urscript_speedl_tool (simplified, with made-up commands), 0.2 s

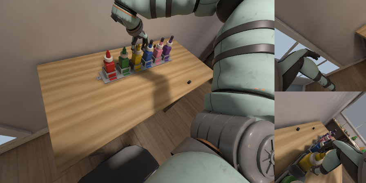R 55 286 444, 0 100 0, 81 0 59, 47, tips 12 10 104, 18 70 105, 3 69 105. L -486 120 -45, 0 100 0, 77 0 -64, 81, tips 13 10 103, 18 -89 104, 3 -90 105. Base. Camera 405, 14 83 54, 99 -17 0

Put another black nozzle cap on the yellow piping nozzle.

right: speedl(in_tool([-0.001, 0.004, -0.004, -0.01, -0.01, -1.17]), a=5)
right: rq_move(106)
right: set_thumb([0.000, 0.000, 0.000])
right: set_index([0.000, 0.000, 0.000])
right: set_middle([0.000, 0.000, 0.000])
left: speedl(in_tool([0.000, 0.000, 0.000, 0.00, 0.00, 0.00]), a=5)
left: rq_move(0)
left: set_thumb([0.000, 0.000, 0.000])
left: set_index([0.000, 0.000, 0.000])
left: set_middle([0.000, 0.000, 0.000])
set_base([0.000, 0.000, 0.00])
